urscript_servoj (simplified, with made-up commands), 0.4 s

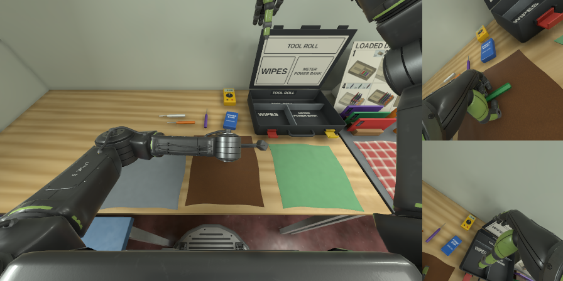R joints 109 23 -68 68 -111 97 -140, 599 -139 371, 0 0 -100, 100 0 0, 96, tips 15 -12 123, 21 106 124, 4 106 125, -13 107 122, -28 104 102. L joints 66 9 -87 107 29 -100 94, 426 -54 -2, 1 0 -100, -100 -5 -1, 15, tips 18 -26 106, 17 -68 108, 6 -43 74, -10 -40 66, -22 -39 59. Torso joints 341. Base. Head 0 52. Camera 98 -1 503, 61 0 -79, 0 -100 0
right: servoj([1.9081, 0.4037, -1.1947, 1.1789, -1.9308, 1.6855, -2.4415])
right: rq_move(0)
right: set_thumb([0.015, -0.012, 0.123])
right: set_index([0.021, 0.106, 0.124])
right: set_middle([0.004, 0.106, 0.125])
right: set_ring([-0.013, 0.107, 0.122])
right: set_little([-0.028, 0.104, 0.102])
left: servoj([1.1535, 0.1606, -1.5249, 1.8696, 0.5061, -1.7391, 1.6402])
left: rq_move(216)
left: set_thumb([0.018, -0.026, 0.106])
left: set_index([0.017, -0.068, 0.108])
left: set_middle([0.006, -0.043, 0.074])
left: set_ring([-0.010, -0.040, 0.066])
left: set_little([-0.022, -0.039, 0.059])
set_torso([0.341])
set_base([0.000, 0.000, 0.0000])
set_head([0.0019, 0.9093])

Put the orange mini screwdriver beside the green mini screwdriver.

left: servoj([1.1749, 0.1584, -1.4942, 1.8900, 0.5344, -1.7727, 1.6291])
left: set_middle([0.006, -0.043, 0.073])
left: set_little([-0.021, -0.039, 0.059])
set_base([0.000, 0.000, 0.0002])
